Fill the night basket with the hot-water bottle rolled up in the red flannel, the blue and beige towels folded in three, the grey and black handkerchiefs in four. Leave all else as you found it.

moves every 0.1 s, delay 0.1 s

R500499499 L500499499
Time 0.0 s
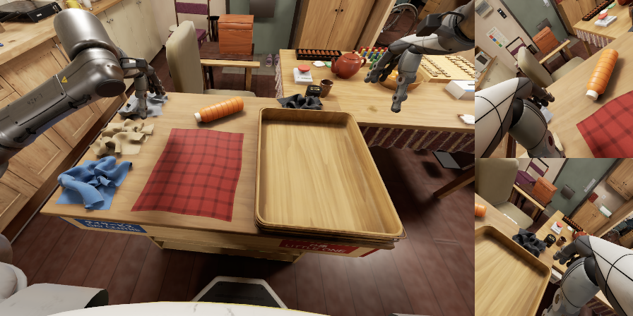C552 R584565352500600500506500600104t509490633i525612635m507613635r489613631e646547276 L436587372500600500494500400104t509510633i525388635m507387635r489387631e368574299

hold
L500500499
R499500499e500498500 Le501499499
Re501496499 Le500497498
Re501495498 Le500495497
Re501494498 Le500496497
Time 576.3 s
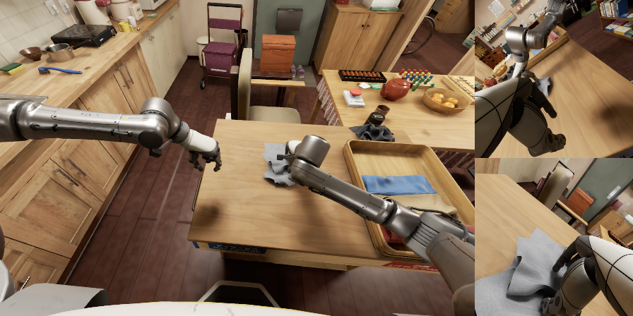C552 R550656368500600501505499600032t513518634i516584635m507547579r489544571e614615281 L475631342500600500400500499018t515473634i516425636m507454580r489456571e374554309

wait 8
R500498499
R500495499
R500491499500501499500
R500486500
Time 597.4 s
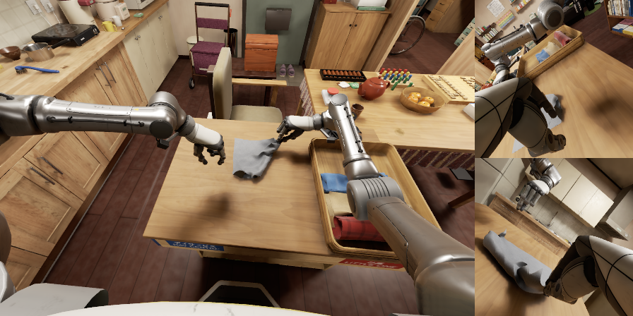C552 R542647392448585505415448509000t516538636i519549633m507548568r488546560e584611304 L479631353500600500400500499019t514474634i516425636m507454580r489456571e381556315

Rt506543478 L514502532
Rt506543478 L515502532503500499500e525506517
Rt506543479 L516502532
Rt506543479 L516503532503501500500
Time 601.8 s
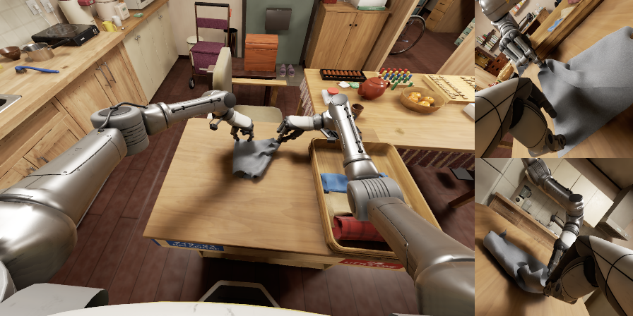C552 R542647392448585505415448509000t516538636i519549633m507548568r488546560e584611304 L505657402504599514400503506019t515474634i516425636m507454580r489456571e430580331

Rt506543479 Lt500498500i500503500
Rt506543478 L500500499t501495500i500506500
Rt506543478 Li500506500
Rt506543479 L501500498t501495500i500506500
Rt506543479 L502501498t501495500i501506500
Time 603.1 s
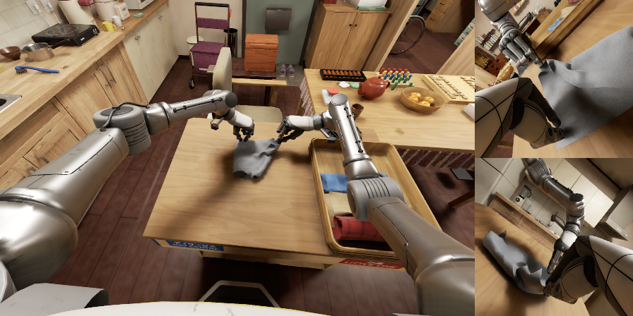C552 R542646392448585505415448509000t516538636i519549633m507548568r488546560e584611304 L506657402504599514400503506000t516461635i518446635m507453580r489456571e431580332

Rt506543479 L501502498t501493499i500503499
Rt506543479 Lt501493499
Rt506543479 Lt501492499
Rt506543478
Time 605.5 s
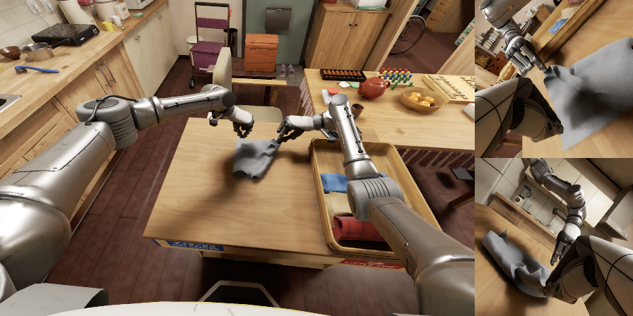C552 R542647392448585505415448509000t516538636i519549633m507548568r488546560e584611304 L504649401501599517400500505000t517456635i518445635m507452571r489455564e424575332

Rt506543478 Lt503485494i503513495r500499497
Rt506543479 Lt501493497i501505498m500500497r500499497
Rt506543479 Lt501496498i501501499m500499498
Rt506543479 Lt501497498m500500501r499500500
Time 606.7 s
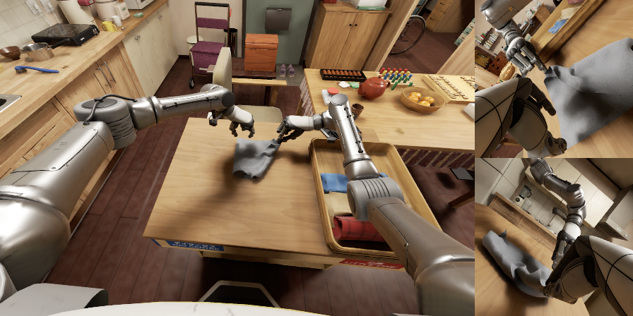C552 R542647392448585505415448509000t516538636i519549633m507548568r488546560e584611304 L504649401501598518400500505028t514480634i516418636m507453578r489456571e424575332

Rt506543479 Li500501500
Rt506543479
Rt506543478 Li500501500
Rt506543478
Rt506543479 L501499499
Rt506543479 L502500499499501500500t500499500i500501499
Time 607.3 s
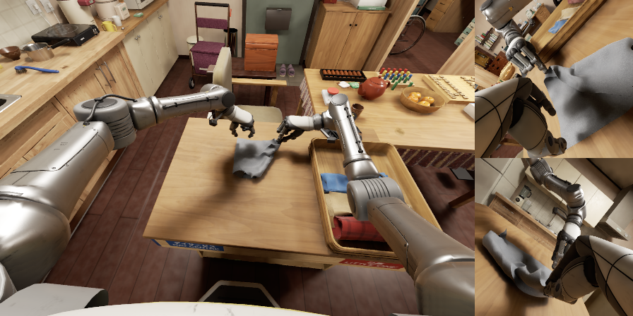C552 R542647392448585505415448509000t516538636i519549633m507548568r488546560e584611304 L505649401501598518400500505027t514479634i516419636m507453580r489456571e424575332

Rt506543479 L503500499499502500500
Rt506543479 L504501499499503500500i500501500
Rt506543478 L505502499499504500500
Rt506543478 L506503499499504500500
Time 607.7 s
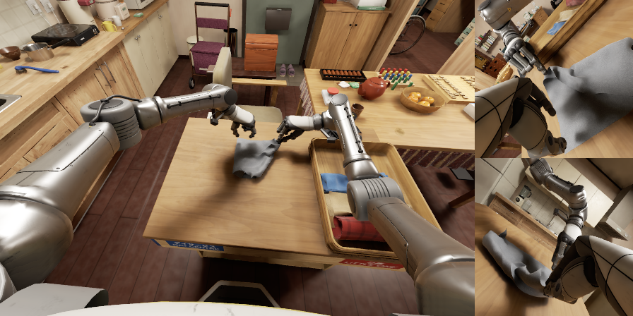C552 R542647392448585505415448509000t516538636i519549633m507548568r488546560e584611304 L507650401502599515400500510026t514478634i516420635m507453581r489456571e428576332

Rt506543479 L505504500499503500500
Rt506543479 L505504499499503500500
Rt506543479 L503505499
Rt506543478 L501506499
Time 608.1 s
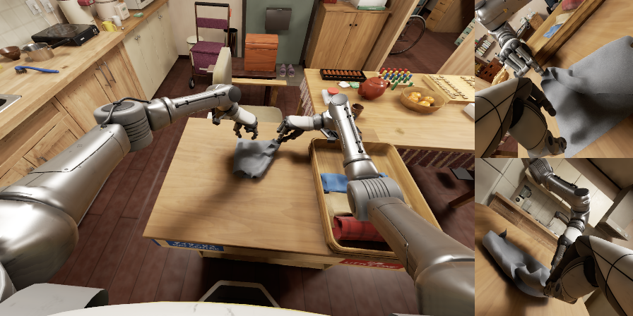C552 R542647392448585505415448509000t516538636i519549633m507548568r488546560e584611304 L509653401503599514401501514026t514478634i516420635m507453581r489456571e434578332

Rt506543478 L500506499
Rt506543479 L500506499
Rt506543479 L499505499
Rt506543479 L499504498
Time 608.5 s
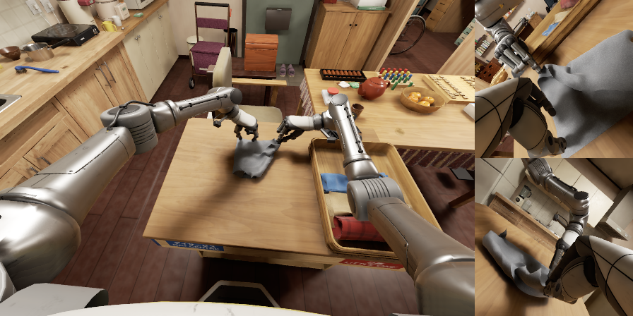C552 R542647392448585505415448509000t516538636i519549633m507548568r488546560e584611304 L509656401502599514401501514026t514478634i516420635m507453581r489456571e436580332

Rt506543479 L499503498
Rt506543478 L499501499
Rt506543478
Rt506543479
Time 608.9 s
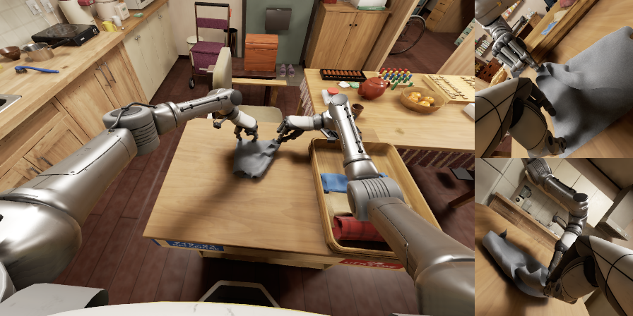C552 R542647392448585505415448509000t516538636i519549633m507548568r488546560e584611304 L509657402503599514401501514025t514478634i516421635m507453581r489456571e437580332

Rt506543479 L500500498
Rt506543479
Rt506543479 Lt500499500i500502500
Rt506543478 Lt501496500i500505500
Rt506543478 L499501499
Rt506543479 L499502499t501496500i500505500
Rt506543479 Lt500496500i500506500
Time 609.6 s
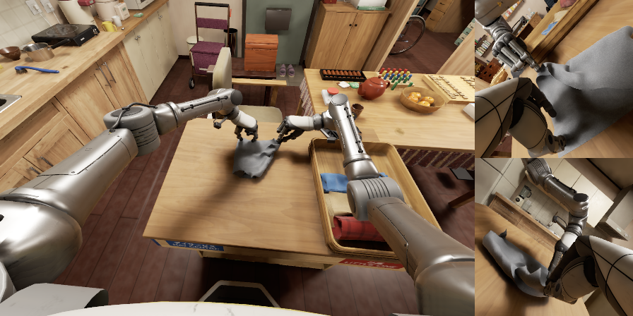C552 R542646392448585505415448509000t516538636i519549633m507548568r488546560e584611304 L509657402503599514401501514021t514475634i516423636m507453581r489456571e437581332

Rt506543479
Rt506543479 Lt501496500i501507499
Rt506543479 L498503499i501507499
Rt506543478i507467478 Lt501496500
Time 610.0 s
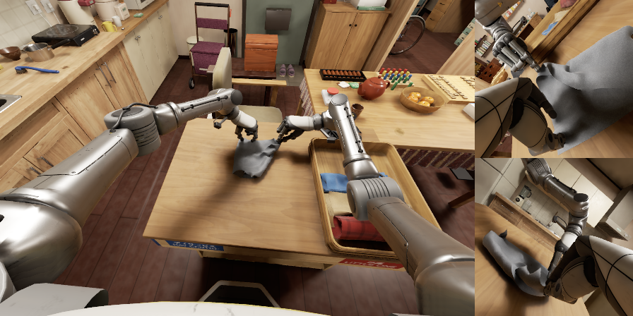C552 R542647392448585505415448509000t516538636i519549633m507548568r488546560e584611304 L509657402503599514401501514015t515471634i516428635m507453581r489456571e437581332

Rt506543478 Li500505500
Rt506543479 Lt500496500
Rt506543479 Lt501496500i501505500
Rt506543478 L498502498t501496500i501506500
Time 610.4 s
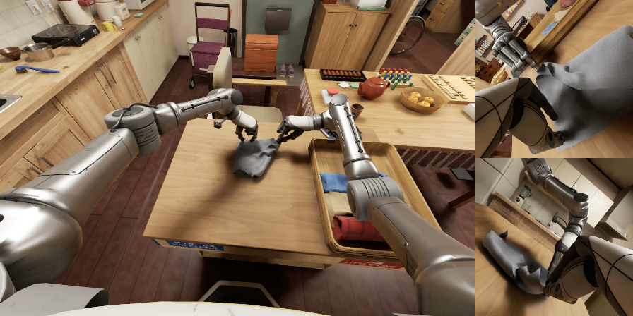C552 R542647392448585505415448509000t516538636i519549633m507548568r488546560e584611304 L509657402503599514401501514010t515468634i516431636m507453581r489456571e437581332

Rt506543478 Lt501496500i501507500
Rt506543478 L498503498t501496500i501508499
Rt506543478 Lt501496500i501509499
Rt506543478 Lt500496500i501509499
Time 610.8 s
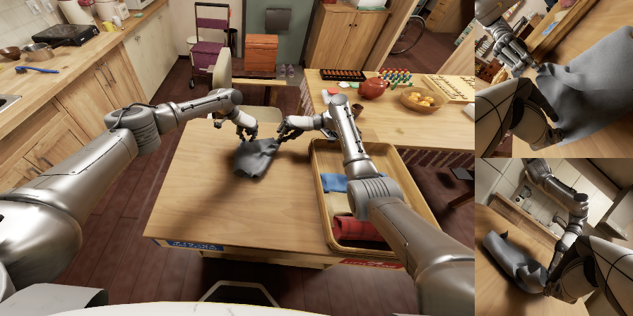C552 R542646392448585505415448509000t516538636i519549633m507548568r488546560e584611304 L509657402503599514401501514003t516463634i517435636m507453581r489456571e437581332

Rt506543478 L497503498t500496500i501509499
Rt506543479 Lt501496500i502509498
Rt506543479 Lt501496500i502509498
Rt506543478 Lt501496500i501508498
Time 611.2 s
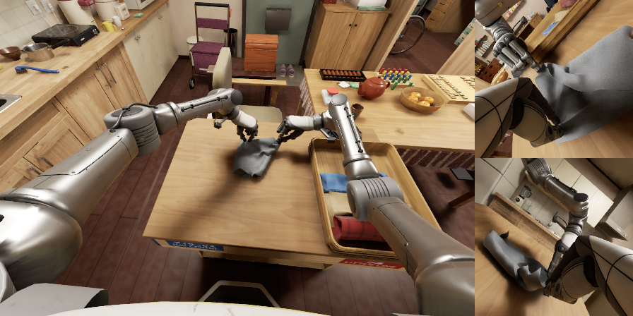C552 R542647392448585505415448509000t516538636i519549634m507548568r488546560e584611304 L509657402503599514401501514000t517459635i518440636m507453581r489456571e437581332

Rt506543478 Lt501495500
Rt506543478 Lt501494500i500504499
Rt506543478 L498502498t501493497i502509497m500500499
Rt506543478 Lt503478491i505525490m500500497r500500498
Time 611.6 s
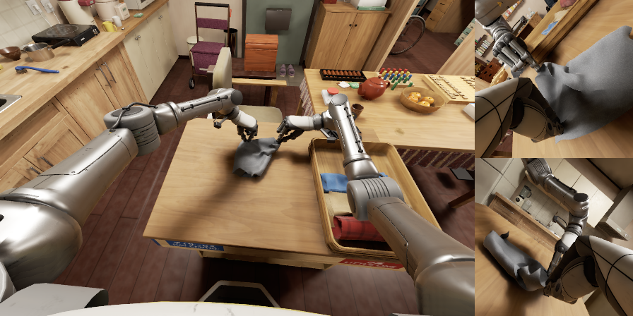C552 R542646392448585505415448509000t516538636i519549633m507548568r488546560e584611304 L509657402503599514401501514000t517456635i517441637m507453580r489456571e437580332

Rt506543478 Lt504466483i507538481m500500496r500500497
Rt506543478 Lt505464480i508538478r500500497
Rt506543478 Lt505464480m500500497r500500497
Rt506543478 L499502498t505462480i508537477m500500497r500500497
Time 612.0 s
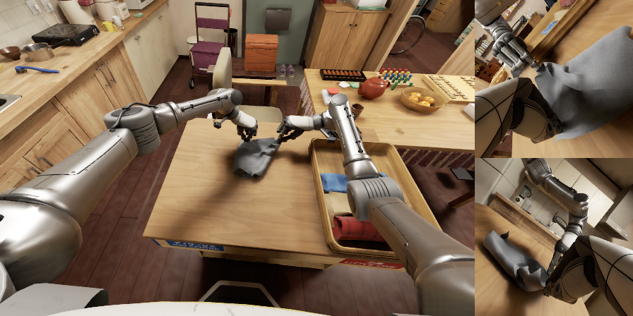C552 R542646392448585505415448509000t516538636i519549633m507548568r488546560e584611304 L509657402502599514401500514000t518455634i518446635m507452576r489456567e437580332

Rt506543478 Lt505463480m500500497r500500497
Rt506543478 Lt505462480m500500497r500499497
Rt506543478 Lt505462480m500500497r500499497
Rt506543478 L499503498t505462480m500500497r500499497
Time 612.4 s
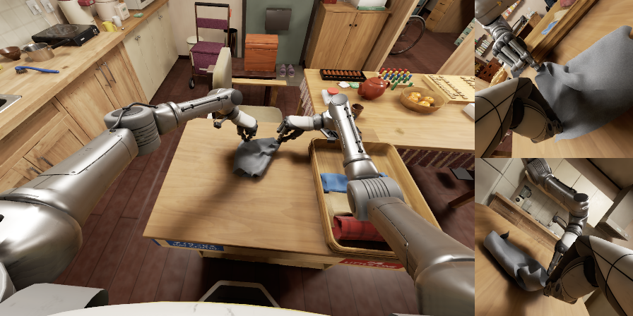C552 R542647392448585505415448509000t516538636i519549633m507548568r488546560e584611304 L509657402502599514401500514000t518455634i518446635m507452572r489456563e437580332

Rt506543478 Lt505463480m500500497
Rt506543478 L499502497t505463480m500499497r500499498
Rt506543478 Lt505463480
Rt506543478 Lt505463480r500498499
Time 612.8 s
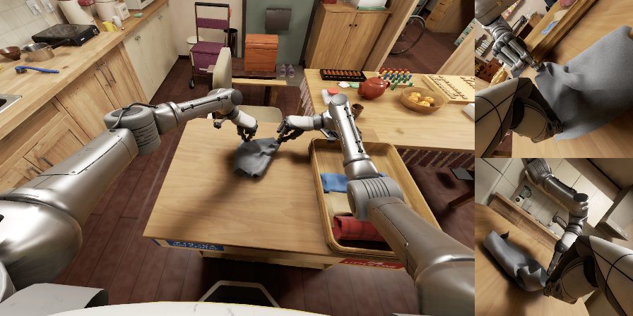C552 R542647392448585505415448509000t516538636i519549633m507548568r488546560e584611304 L509657402502599514401500514000t518455634i518446635m507451568r489454561e437580332

Rt506543478 L499503498t505463480
Rt506543478 Lt505463480
Rt506543478 L499502498t505463480
Rt506543478 Lt505463480
Rt506543478 Lt505463480
Rt506543478 Lt505463480
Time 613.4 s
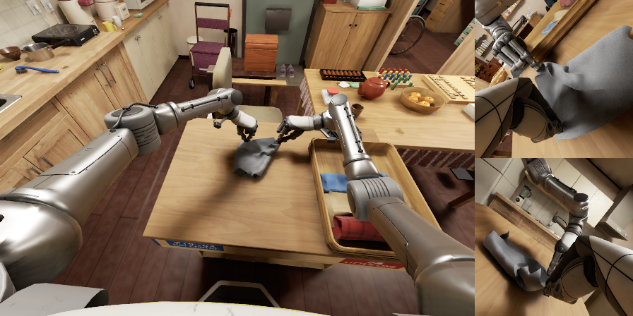C552 R542646392448585505415448509000t516538636i519549633m507548568r488546560e584611304 L509657402502599514401500514000t518455634i518446635m507451568r489453560e437581332

Rt506543478 Lt505463480
Rt506543478 Lt505463480
Rt506543478 Lt505463480
Rt506543478 Lt505463480
Rt506543478 Lt505463480
Rt506543478 Lt505463480
Rt506543478 Lt505463480
Rt506543478 L499500497t505463480
Rt506543478 L498498497501499500500t505463480
Rt506543478 L497494497t505463480
Rt506543478 L496490496501499500500t504465482i507535480
Rt506543478 L496487496501498500500t504471487i506529485m500500499
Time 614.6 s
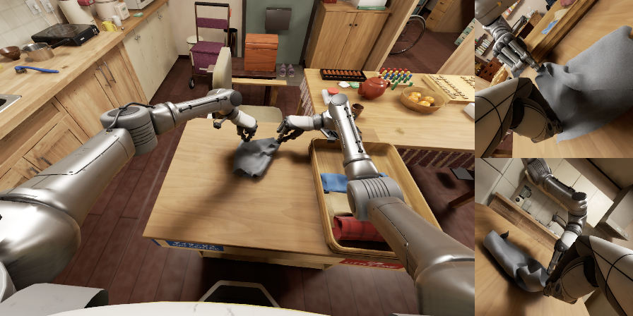C552 R542647392448585505415448509000t516538636i519549633m507548568r488546560e584611304 L508656401502599515401500513000t518455634i518446635m507451568r489453560e433579332

Rt506543478 L497487496501498500500t504467484i507533482
Rt506543478 L497489497501498500500t505464481i508536479
Rt506543478 L497491497t505462479i508538477
Rt506543478 L498493497501499500500t505463480
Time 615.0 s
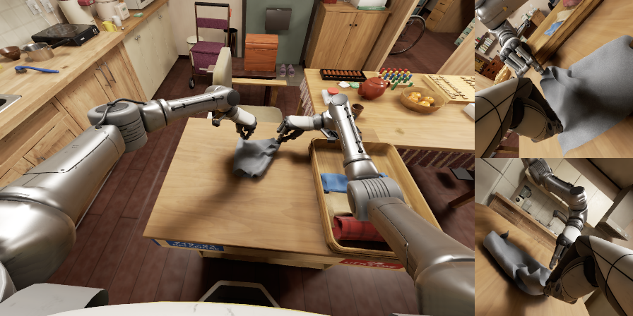C552 R542646392448585505415448509000t516538636i519549633m507548568r488546560e584611304 L507651401501599517400500510000t518455634i518445635m507451567r489453560e428577332

Rt506543478 L499494498t502477491i504523490m500500501r500501501
Rt506543478 Lt503482492i503518492m500499499r500500498
Rt506543478 Lt502491497i502509497m500499497r500499498
Rt506543478 L499499498t501495497i500505498m500500499r500499499
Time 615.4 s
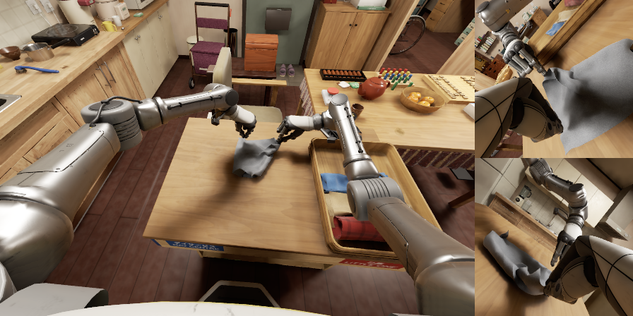C552 R542646392448585505415448509000t516538636i519549633m507548568r488546560e584611304 L507649400501598517400500509000t518455634i519444636m507451567r489453559e427576332

Rt506543478 Lt501497498i500503498
Rt506543478 Lt501498498i500501499m500501504r500502503
Rt506543478 Lt501498499i500499500m500502507r500503506
Rt506543478 Lt501496499m500501508r500503507
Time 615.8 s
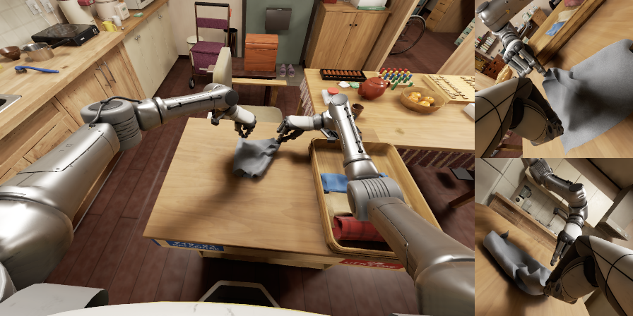C552 R542646392448585505415448509000t516538636i519549633m507548568r488546560e584611304 L507649400501598517400500509000t517458634i519446635m507452568r489454561e427576332

Rt506543478 Li500500499r500501504
Rt506543478
Rt506543478 Li500499500r500500501
Rt506543478 Lt501496498
Rt506543478 Lm500501501
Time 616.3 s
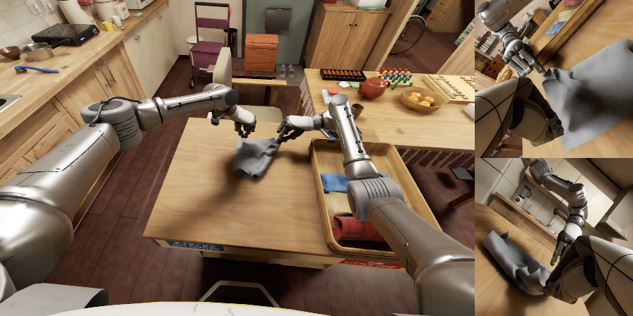C552 R542647392448585505415448509000t516538636i519549633m507548568r488546560e584611304 L507649400501598517400500509000t517459634i519446635m507453576r489456567e427576332

Rt506543478
Rt506543478
Rt506543478 Lt499502500i499492502m500500501r500500501
Rt506543478 Lt498514500i498479503m499500503r500500503
Rt506543478 Lt497520499i498474501m499500504r500501504
Rt506543478 Lt498516500i498477501
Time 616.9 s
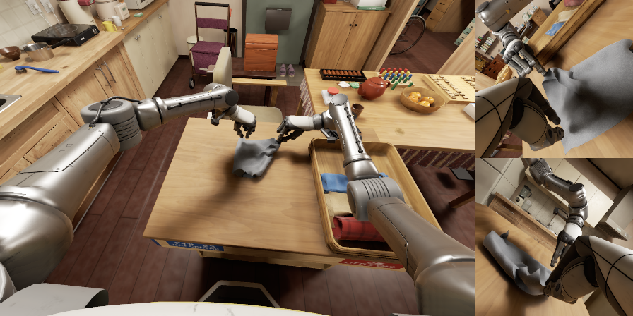C552 R542647392448585505415448509000t516538636i519549633m507548568r488546560e584611304 L507649400501598517400500509013t515471634i517430639m506453579r489456570e427576332

Rt506543478 Li499487498
Rt506543478 Lt500502500i499497498
Rt506543478
Rt506543478 Lt500499500
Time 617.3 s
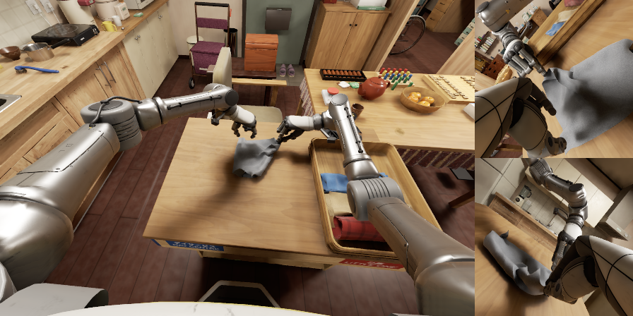C552 R542647392448585505415448509000t516538636i519549633m507548568r488546560e584611304 L507649400501598517400500509025t514478634i516420636m506453580r489457571e427576332

Rt506543478
Rt506543478i507467478
Rt506543478 Lt500499500
Rt506543478
Rt506543478
Rt506543478
Rt506543478
Rt506543478
Rt506543478
Rt506543478
Rt506543478 L500500500498500500500
Rt506543478 L501501500495500500500
Rt506543478 L503502501493499500500
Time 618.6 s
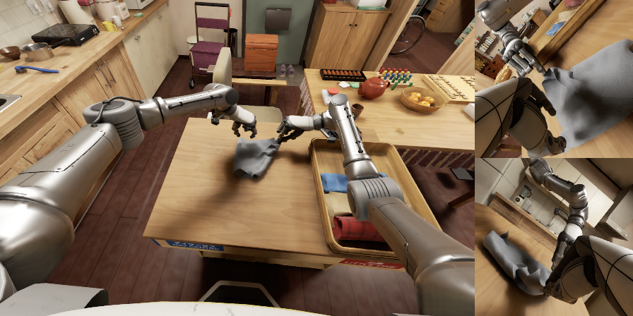C552 R542646392448585505415448509000t516538636i519549633m507548568r488546560e584611304 L507650401501599514400500509025t514477634i516420636m506453580r489457571e430577332

Rt506543478 L503502501492499500500
Rt506543478 L503503501492500500500
Rt506543478 L503505500492500499500
Rt506543478 L502506498
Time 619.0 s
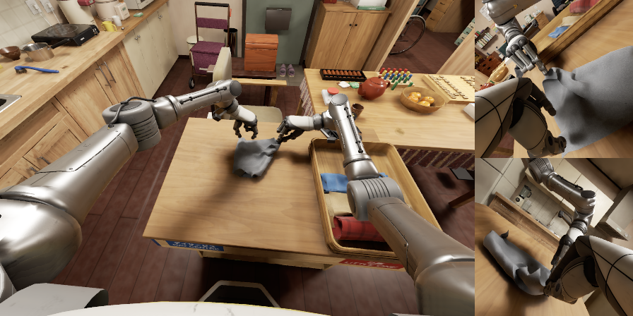C552 R542647392448585505415448509000t516538636i519549633m507548568r488546560e584611304 L509652401502600501400502509025t514477634i516420636m506453580r489457571e441578333

Rt506543478 L501507497498500500500
Rt506543478 L499506498
Rt506543478 L499505498
Rt506543478 L499504498
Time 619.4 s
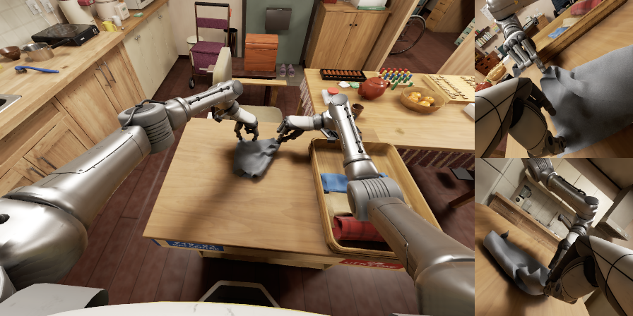C552 R542647392448585505415448509000t516538636i519549633m507548568r488546560e584611304 L509656401502600499400502509025t514477634i516420636m506453580r489457571e446579332

Rt506543478 L499503498
Rt506543478 L499502497
Rt506543478 L499500497
Rt506543478 L499499497t500498500i500503499
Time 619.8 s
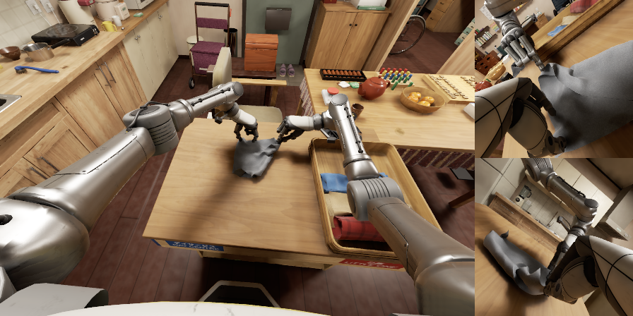C552 R542647392448585505415448509000t516538636i519549633m507548568r488546560e584611304 L509657402502600499400502509025t514477634i516420636m506453580r489457571e448580332

Rt506543478 Lt502489499i501512498m500500498r500499498
Rt506543478 Lt503481496i502520495m501500496r500500497
Rt506543478 Lt504479495i503521494r500500497
Rt506543478 Lt498509502i498490502m500500503r500500502
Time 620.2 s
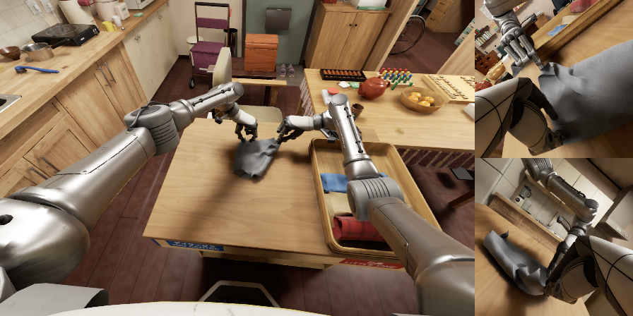C552 R542647392448585505415448509000t516538636i519549633m507548568r488546560e584611304 L509657402502600499400502509000t517460630i519439631m507453576r489457568e449580332

Rt506543478 Lm500500502
Rt506543478 L498497496i498484504m500500502
Rt506543478 L497498495t499508501i500496501m500500501
Rt506543478 Lt499505500
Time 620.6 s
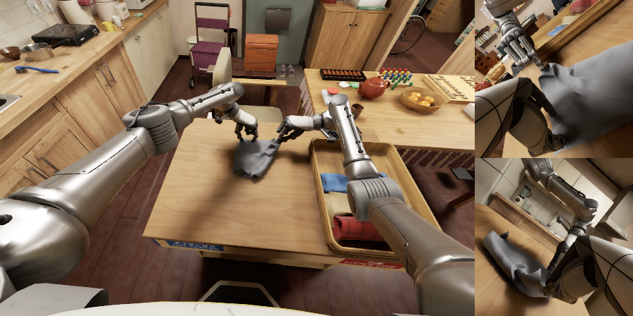C552 R542647392448585505415448509000t516538636i519549633m507548568r488546560e584611304 L509657401502600499400502509021t514475634i516422636m507453579r489456571e447580332

Rt506543478 Lt499504500
Rt506543478
Rt506543478
Rt506543478 Lt501497500i500505499
Rt506543478 L499499497t501495500i500506499
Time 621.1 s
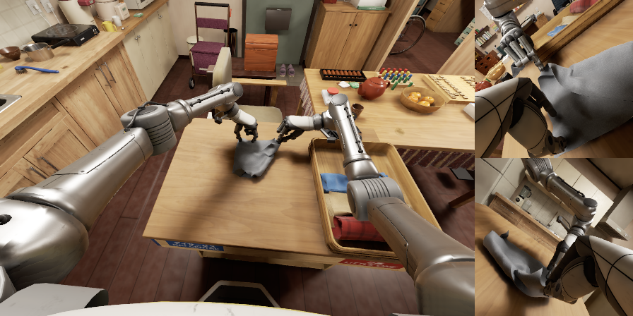C552 R542647392448585505415448509000t516538636i519549633m507548568r488546560e584611304 L509657401502600499400502509022t514477634i517423636m507454580r489456571e447580332

Rt506543478 L499500497i500505500
Rt506543478 Lt501496500i500503500
Rt506543478 Lt501496500i500504500
Rt506543478 Lt501495500i500504500
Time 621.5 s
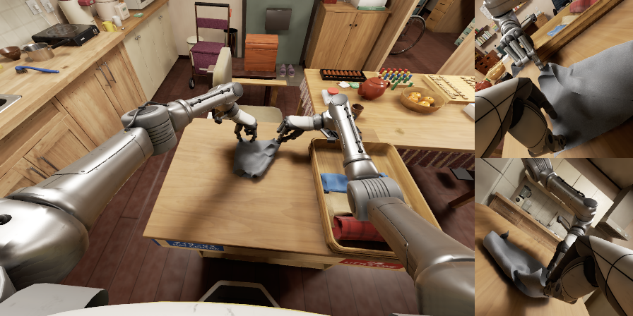C552 R542647392448585505415448509000t516538636i519549633m507548568r488546560e584611304 L509657401502600500400502509017t514474634i517429635m507454580r489456571e447580332

Rt506543478 Lt501495500i500504500
Rt506543478 Lt501494500i500504500
Rt506543478 Lt501494500i500505500
Rt506543478 Lt501494500i500505500
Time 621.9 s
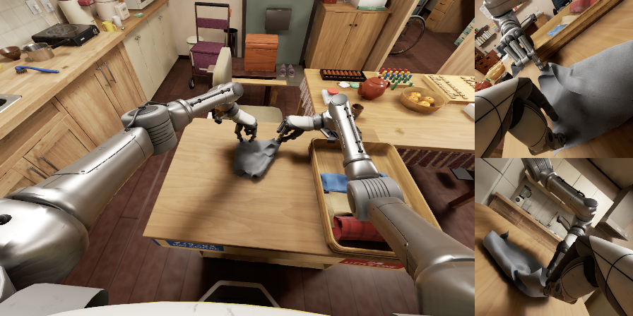C552 R542647392448585505415448509000t516538636i519549633m507548568r488546560e584611304 L509657401502600500400502509011t515471635i517434635m507453580r489456571e447580332

Rt506543478 Lt501493500i500505500
Rt506543478 Lt501493499i500505500
Rt506543478 Lt502492499i501505500
Rt506543478 Lt501493499i500505500
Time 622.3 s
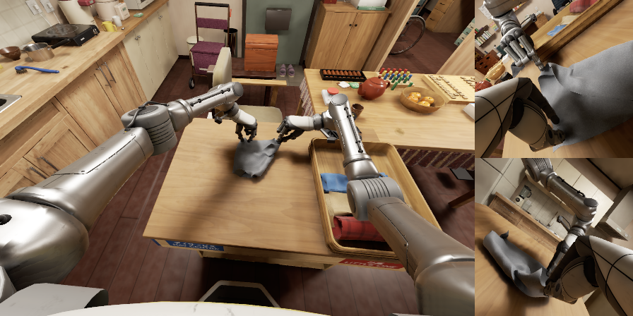C552 R542647392448585505415448509000t516538636i519549633m507548568r488546560e584611304 L509657401502600500400502509003t516466635i517440636m507453580r489456571e447580332

Rt506543478 Li501505500
Rt506543478 Lt501495500i501506499
Rt506543478 Li501506498
Rt506543478 Lt501495500
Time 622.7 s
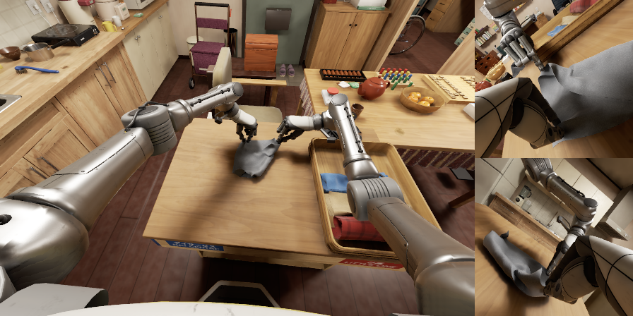C552 R542646392448585505415448509000t516538636i519549633m507548568r488546560e584611304 L509657401502600500400502509000t517461635i518445636m507453580r489456571e447580332

Rt506543478 Lt501494500
Rt506543478 Lt501491497i501508497
Rt506543478 Lt502477490i504523490m500500497r500500497
Rt506543478 Lt504465482i507535481
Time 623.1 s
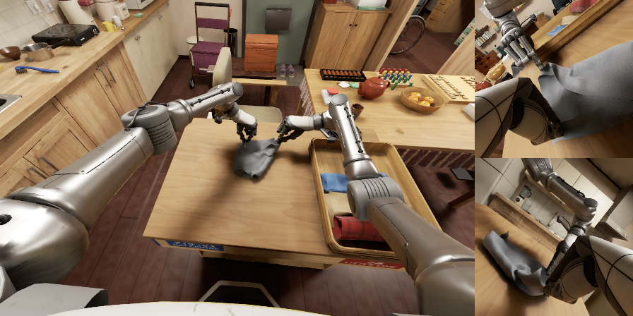C552 R542647392448585505415448509000t516538636i519549633m507548568r488546560e584611304 L509657401502600500400502509000t517460635i518445635m507453579r489456570e447580332

Rt506543478 Lt505461480i508537478m500500496r500500497
Rt506543478 Lt505461480m500500497r500500497
Rt506543478 Lt505461480m500500497r500500497
Rt506543478 Lt505461480m500500497r500500497
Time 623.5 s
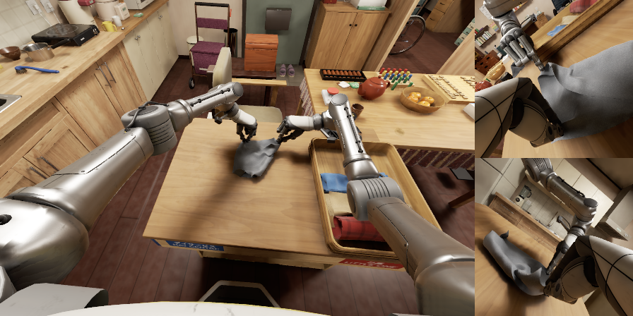C552 R542646392448585505415448509000t516538636i519549633m507548568r488546560e584611304 L509657401502600499400502509000t517460635i518446635m507453575r489456566e447580332

Rt506543478 Lt505462480m500500497r500499497
Rt506543478 Lt505462480m500500497r500499497
Rt506543478 Lt505462480m500500497r500499497
Rt506543478 Lt505462480m500500497
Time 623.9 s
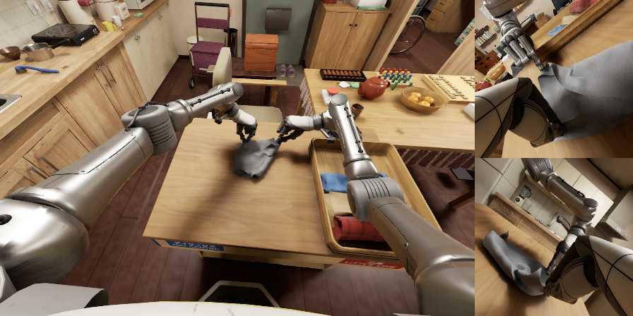C552 R542647392448585505415448509000t516538636i519549633m507548568r488546560e584611304 L509657401502600499400502509000t517460634i518446635m507453571r489455562e447580332

Rt506543478 L500501496t505462480m500499498r500499498
Rt506543478 Lt505462481r500498499
Rt506543478 Lt505462481m500498499
Rt506543478 L499500497t505462481
Rt506543478 Lt505462480
Rt506543478 Lt505462480
Rt506543478 Lt505462481
Rt506543478 L499501497t505462481
Rt506543478 Lt505462481
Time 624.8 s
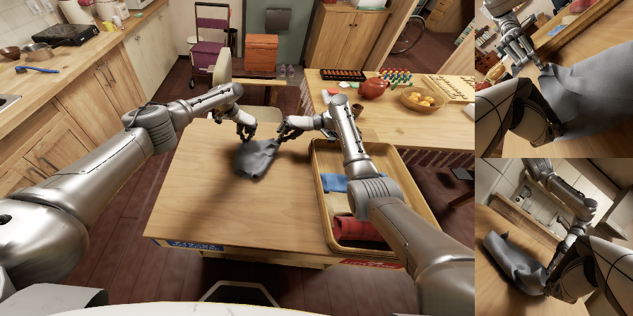C552 R542646392448585505415448509000t516538636i519549633m507548568r488546560e584611304 L509657401502600499400502509000t517460634i518446635m507451568r489453560e448580332

Rt506543478 L499500497t505462481
Rt506543478 Lt505462480
Rt506543478 Lt505462480
Rt506543478i507467478 Lt505462481
Rt506543478 Lt505462481
Rt506543478 Lt505462481
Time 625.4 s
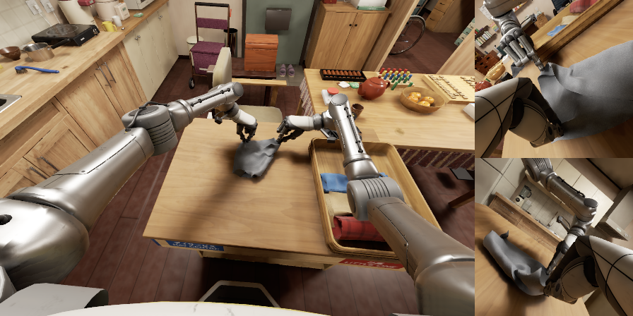C552 R542646392448585505415448509000t516538636i519549633m507548568r488546560e584611304 L509657401502600499400502509000t517460634i518446635m507451568r489453560e448580332

Rt506543478 L499499496501500500500t505462480
Rt506543478 L499498496t505462480
Rt506543478 L498496497t505462481
Rt506543478 L498493497501499500500t505462481
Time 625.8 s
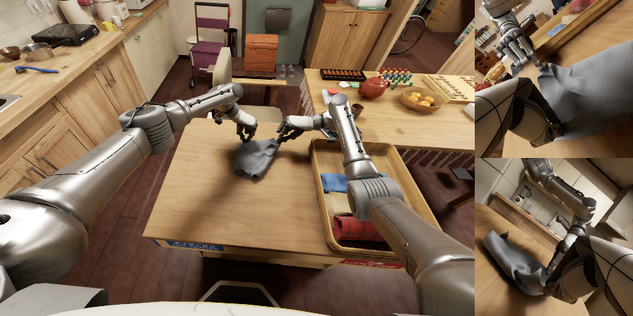C552 R542647392448585505415448509000t516538636i519549633m507548568r488546560e584611304 L509657401502600500400502509000t517460634i518446635m507451568r489453560e445580332

Rt506543478 L498491497502499500500t505462480
Rt506543478 L498490497502500500500t505462480
Rt506543478 L498490497502500500500t505462481
Rt506543478 L498490497502499500500t505462481
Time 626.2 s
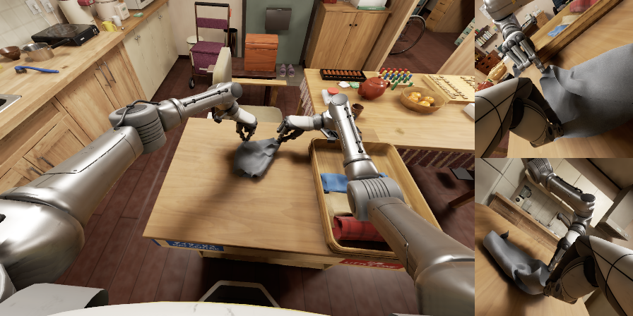C552 R542646392448585505415448509000t516538636i519549633m507548568r488546560e584611304 L508653401501600503400501508000t517460634i518446635m507451568r489453560e439579332

Rt506543478 L498491497502499500500t505462480
Rt506543478 L498492497t505462480
Rt506543478 L498494498501500500500t505462481
Rt506543478 L499495498t505462481
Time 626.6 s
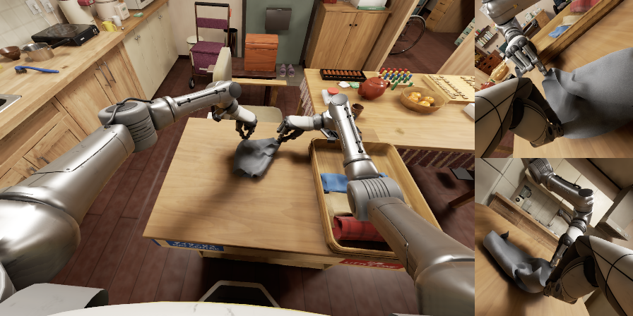C552 R542646392448585505415448509000t516538636i519549633m507548568r488546560e584611304 L508651400501600505400500507000t517460634i518446635m507451568r489453560e435578332

Rt506543478 L500496498t505462480
Rt506543478 Lt505462480
Rt506543478 Lt505462481
Rt506543478 Lt505462481
Rt506543478 Lt505462480
Rt506543478 Lt505462480
Rt506543478 Lt505462481
Rt506543478 L500500500t505462481
